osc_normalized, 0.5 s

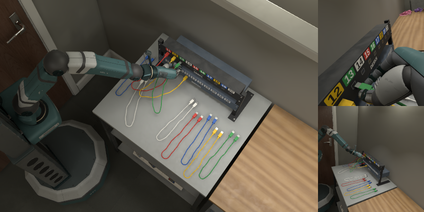R 709 -298 1009, 80 21 -56, 25 -97 0, 3, tips 16 33 124, 16 59 126, 7 45 62. Base. Camera 111 -866 2480, 25 29 -92, 75 -67 -1

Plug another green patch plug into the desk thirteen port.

[0.034, 0.012, -0.002, -0.003, 0.009, 0.004, 1.00, 0.000, 0.000, 0.000, 0.000, 0.000, 0.000, 0.000, 0.000, 0.000, 0.000, 0.000, 0.000]
